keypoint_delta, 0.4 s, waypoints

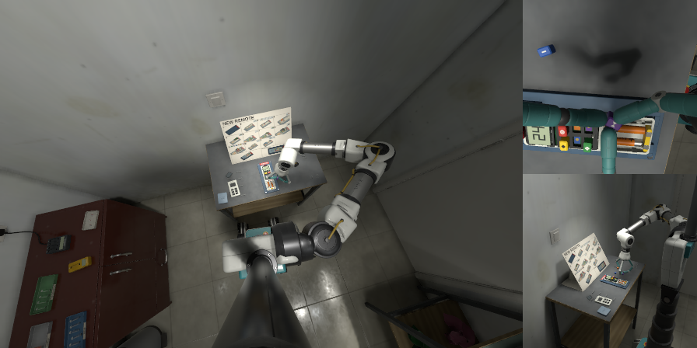R 94 1032 368, -9 100 1, -21 -1 -98, 9, tips 0 -10 166, 10 5 167, -10 5 167. Base. Camera 1073, 0 93 36, 100 0 0

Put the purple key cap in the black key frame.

R468499504527500501497501532t500500500i497500499m502500500
